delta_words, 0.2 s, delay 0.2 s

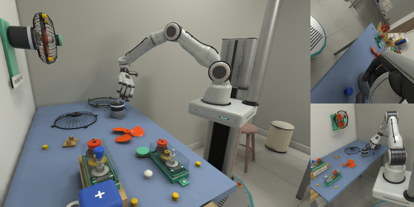R -200 310 1047, -26 95 -18, 52 -3 -86, 20, tips 24 38 155, 24 96 157, 9 62 105, -14 57 94, -30 56 84. Base. Camera 1176, 1 29 96, 100 -4 0

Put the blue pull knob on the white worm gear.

R left 1 down 18 close 1t500500500i499500501m500500500r500500500l500500500 B500500500
